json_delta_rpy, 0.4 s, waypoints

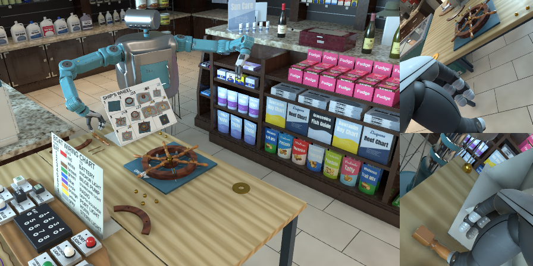R 319 -491 66, 0 0 -100, -19 98 0, 32, tips 15 23 124, 21 70 125, 4 70 125. L 539 379 264, 0 0 -100, -59 81 0, 30, tips 15 -24 124, 21 -69 125, 4 -70 125. Base. Camera 2206 -946 991, -75 46 -47, 54 84 -3

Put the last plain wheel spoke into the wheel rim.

{"right": {"position": {"x": 0.8, "y": 0.7, "z": -50.3}, "rotation": {"roll": 0.3, "pitch": -0.4, "yaw": 0.0}, "thumb": {"thumb_x": 0.1, "thumb_y": -0.1, "thumb_z": 0.0}, "index": {"index_x": -0.1, "index_y": 0.1, "index_z": 0.1}, "middle": {"middle_x": 0.0, "middle_y": 0.1, "middle_z": 0.0}}, "left": {"position": {"x": -0.1, "y": 0.0, "z": -0.1}, "thumb": {"thumb_x": 0.0, "thumb_y": -0.1, "thumb_z": 0.0}, "index": {"index_x": 0.0, "index_y": -0.1, "index_z": 0.0}, "middle": {"middle_x": 0.0, "middle_y": 0.5, "middle_z": -0.1}}, "base": {"forward": 0.1, "left": 0.2, "turn_left": 0.0}}
